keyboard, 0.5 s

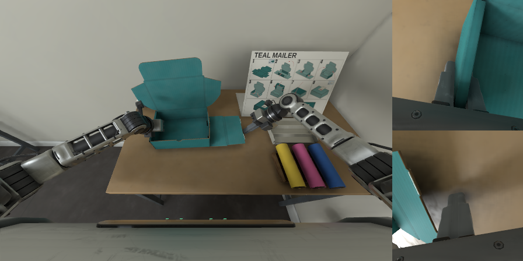R 241 515 358, -53 85 0, 85 53 0, 0. L -183 509 370, 8 85 52, 99 -10 1, 9. Base. Head 0 55. Camera 534, 0 82 57, 100 0 0

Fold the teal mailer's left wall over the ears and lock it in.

R> a21 f1 L> x9
